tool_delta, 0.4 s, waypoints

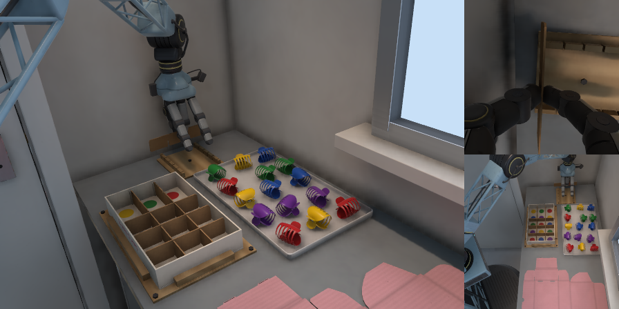R -188 450 1054, -3 100 5, 54 6 -84, 0, tips 0 -11 175, 30 119 162, 0 8 178, -30 120 161. Base. Camera 527, -4 46 89, 100 8 0

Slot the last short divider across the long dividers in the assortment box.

R451561464494500500500t500521489i500487508m500467480r500488509 B500500500
